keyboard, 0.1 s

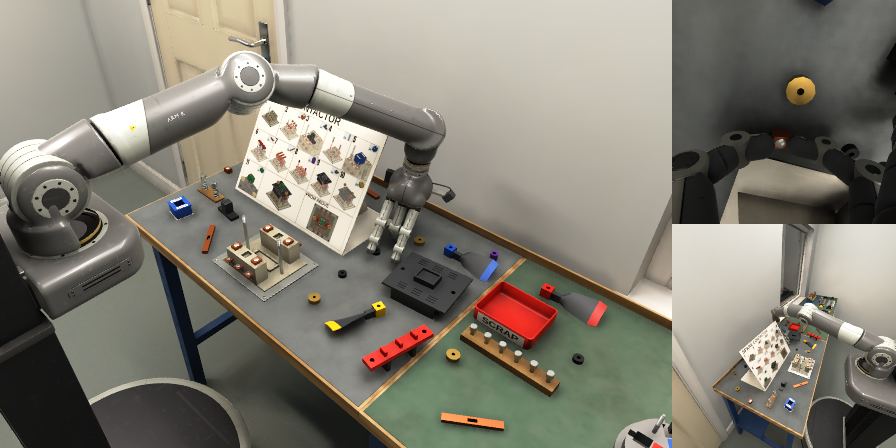R 146 811 1052, -13 99 2, -44 -4 -90, 12, tips 0 -22 158, 30 117 163, 0 14 160, -30 117 163. Base. Camera 831, -1 60 80, 100 1 0

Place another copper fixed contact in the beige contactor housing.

> a2 r17 s8 e1 x12
